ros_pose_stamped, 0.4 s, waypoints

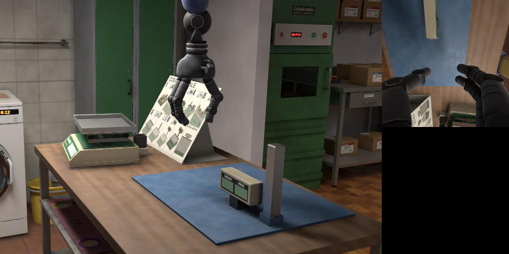R 785 -317 230, 1 0 -100, -99 13 -1, 58, tips 0 -45 177, 15 36 178, -15 35 178. Base. Camera 44 -1461 493, 53 82 -21, 85 -53 3
pose: {position: {x: 0.7850, y: -0.3175, z: 0.2296}, orientation: {x: -0.661, y: 0.750, z: -0.003, w: 0.002}}
gripper: {position: 0.0582}
thumb: {thumb_x: 0.0000, thumb_y: -0.0451, thumb_z: 0.1768}
index: {index_x: 0.0152, index_y: 0.0362, index_z: 0.1784}
middle: {middle_x: -0.0152, middle_y: 0.0351, middle_z: 0.1782}
base: {forward: 0.0000, left: 0.0000, turn_left: 0.000}

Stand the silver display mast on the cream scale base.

pose: {position: {x: 0.8035, y: -0.4177, z: 0.2411}, orientation: {x: -0.668, y: 0.744, z: -0.006, w: 0.002}}
gripper: {position: 0.0371}
thumb: {thumb_x: 0.0000, thumb_y: -0.0328, thumb_z: 0.1757}
index: {index_x: 0.0152, index_y: 0.0283, index_z: 0.1769}
middle: {middle_x: -0.0152, middle_y: 0.0277, middle_z: 0.1767}
base: {forward: -0.0001, left: 0.0006, turn_left: 0.000}
